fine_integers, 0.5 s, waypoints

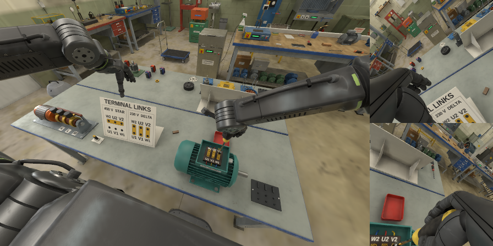R 453 -38 397, 0 3 -100, 86 -50 -2, 21, tips 12 21 104, 18 52 104, 4 56 104, -11 50 102, -23 52 92. L 444 372 527, 0 0 -100, -98 -21 0, 81, tips 13 10 103, 18 -89 104, 3 -90 105, -11 -90 102, -24 -88 86. Base. Camera 127 30 801, 61 21 -77, 33 -94 0
45274,-3812,39701,-26994,-15526,-185,2098,1203,2084,10401,1770,5238,10439,379,5645,10446,-1084,4988,10185,-2283,5195,9183,44408,37227,52664,24412,-19736,-25,8060,1261,1037,10329,1774,-8903,10426,337,-8953,10525,-1054,-9010,10210,-2366,-8787,8574,0,0,0

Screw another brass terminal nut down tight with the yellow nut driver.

45033,-3996,41065,-18662,-24833,-35,615,1335,4783,9405,1701,4150,10015,477,4338,9937,-1057,4829,10129,-2283,5279,9185,44286,36965,52773,24416,-19750,-6,8060,1261,1037,10329,1775,-8903,10426,337,-8953,10525,-1056,-9010,10210,-2368,-8786,8575,-11,2,2
